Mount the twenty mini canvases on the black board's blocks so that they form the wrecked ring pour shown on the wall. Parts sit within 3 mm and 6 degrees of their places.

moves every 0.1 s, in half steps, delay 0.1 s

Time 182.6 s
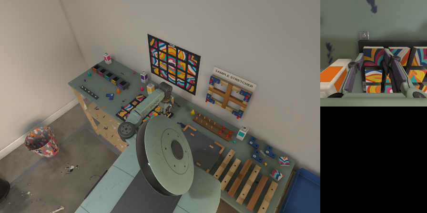C551 R495783467500600500435500424049e441733395

hold
hold
hold
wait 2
R500488500
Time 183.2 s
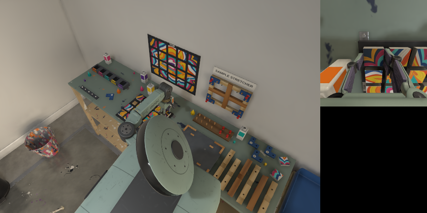C551 R495784467500600500435500424052e441733395

R503472499
R509450493500504500500
R521438485500506500510
R543450468500514500500
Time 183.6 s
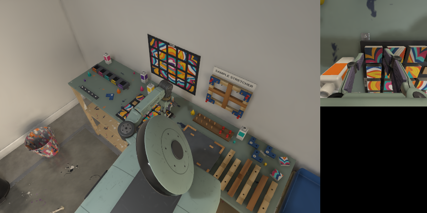C551 R496776466500600500434500425052e441730395

R567474452500520500500
R580494442499526502500
R588498437500530500500
R588500437498530499500
